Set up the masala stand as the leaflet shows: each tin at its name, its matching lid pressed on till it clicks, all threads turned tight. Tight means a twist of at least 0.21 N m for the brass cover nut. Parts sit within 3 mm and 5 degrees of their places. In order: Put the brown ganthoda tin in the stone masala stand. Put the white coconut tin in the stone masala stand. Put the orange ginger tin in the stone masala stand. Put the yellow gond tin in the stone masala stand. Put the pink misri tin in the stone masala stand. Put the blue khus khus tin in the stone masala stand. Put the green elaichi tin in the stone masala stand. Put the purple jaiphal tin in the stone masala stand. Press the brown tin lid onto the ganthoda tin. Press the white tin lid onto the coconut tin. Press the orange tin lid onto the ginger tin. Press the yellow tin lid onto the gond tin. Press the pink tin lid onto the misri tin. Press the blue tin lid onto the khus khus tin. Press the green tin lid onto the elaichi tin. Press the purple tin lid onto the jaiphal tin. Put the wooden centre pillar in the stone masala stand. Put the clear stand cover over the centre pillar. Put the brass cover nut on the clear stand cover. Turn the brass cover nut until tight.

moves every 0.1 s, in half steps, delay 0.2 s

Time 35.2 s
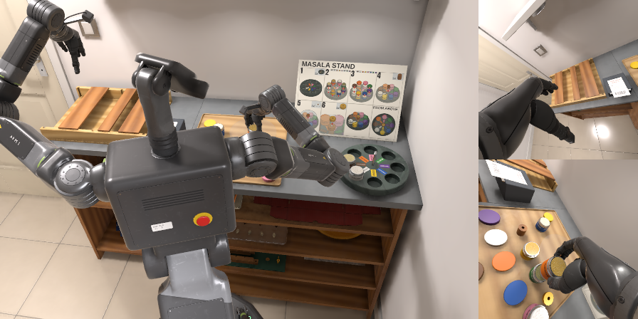C541 R509731560499600500457499590044t515517624i524575625m506575625r490543557l478541551e563711479 L362644543500600500518500402096t515512623i521394624m504394625r487393622l472396602e327643470

R668496471499520497500e537480409
R671498470499520497500t501512498i499494499
R671498470498520499500t501511498
R671500470498520499500m500495498
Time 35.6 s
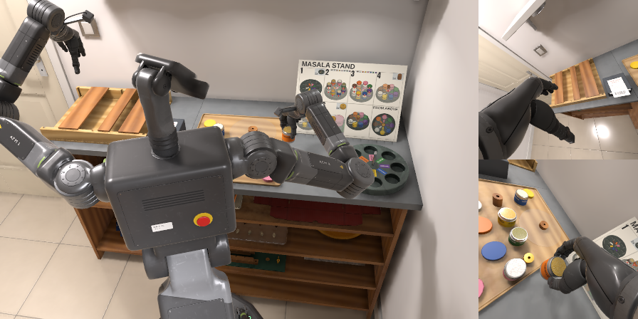C541 R537731555500600501467499594044t515517624i524575625m506575626r489543556l478541551e571707465 L363644543500600500518500402096t515512623i521394624m504394625r487393622l472396602e327644471

R671500470498520499500
R662500471499520497500t501513498m500494498
R653504472498518499500t501514498i499493499
R628508478498516499500t501515498m500493499
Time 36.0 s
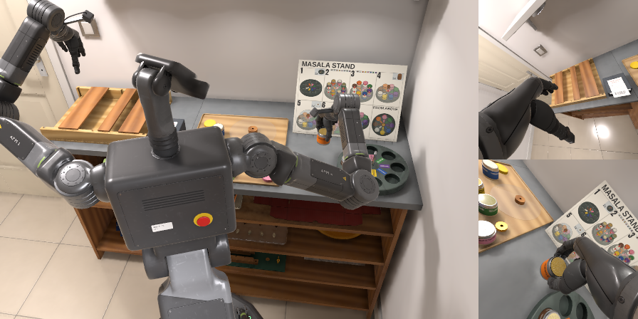C541 R570731550499600501479499598044t515516624i524575625m506575625r489543556l478541551e572708454 L363644543500600500518500402096t515512623i521394624m504394625r487393622l472396602e327644470

R599514483500512500500
R563514488501508498500
R534512493
R514506496499502497500
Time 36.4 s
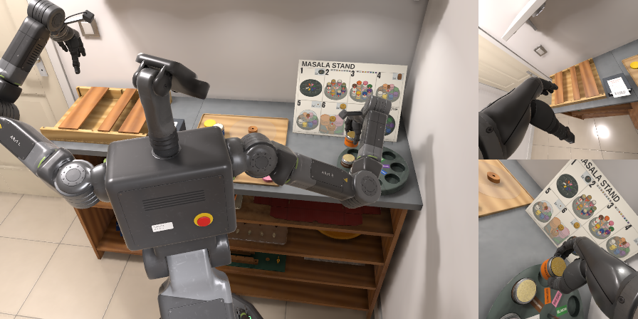C541 R593733546499600501489499599043t515517624i524575625m506575625r489543556l478541551e573707453 L363644543500600500518500402096t515512623i521394624m504394625r487393622l472396602e327644470

Rt501513498m501494498
Rt501512498i499494499
hold
hold
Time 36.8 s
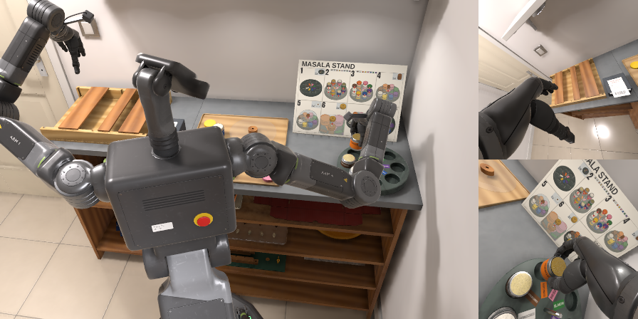C541 R596734545500600500490500599044t515517624i524575625m506575625r489543556l478541551e572707453 L362644543500600500518500402096t515512623i521394624m504394625r487393622l472396602e326644470

Rt501513498
Rt501514498i499493499
R496496501m500493498
R493496502
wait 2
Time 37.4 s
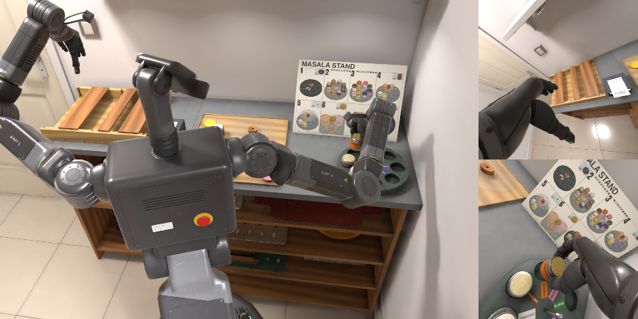C541 R596734545500600500490500599044t515517624i524575625m506575625r489543556l478541551e572707453 L363644543500600500518500402096t515512623i521394624m504394625r487393622l472396602e327644470

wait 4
R500504500
R499510502502500501500
R499524502
R497532501
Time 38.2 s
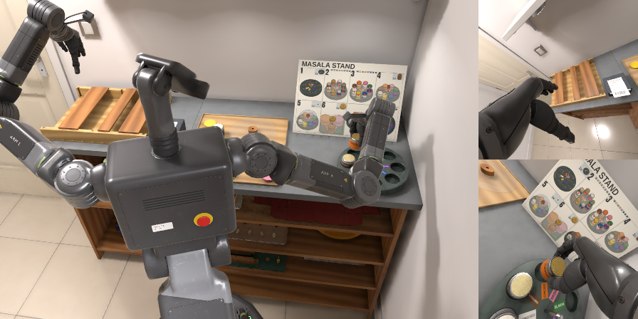C541 R596735546500600500490500599044t515517624i524575625m506575625r489543556l478541551e572707453 L363644543500600500518500402096t515512623i521394624m504394625r487393622l472396602e327644470

R498534499
R498528499
R498524499
R498522499
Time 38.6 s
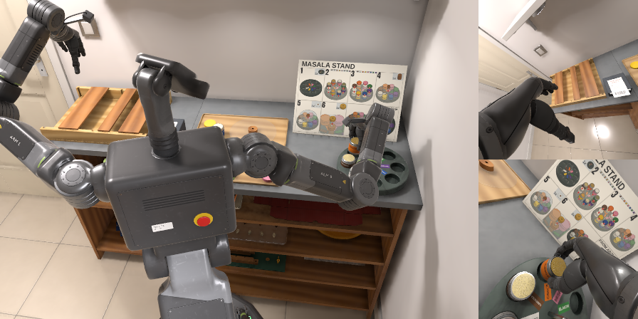C541 R596741546500600501490499599044t515517624i524575625m506575625r489543556l478541551e571710453 L363644543500600500518500402096t515512623i521394624m504394625r487393622l472396602e327644470

R498520499
R498516499
R498510499
R498506499
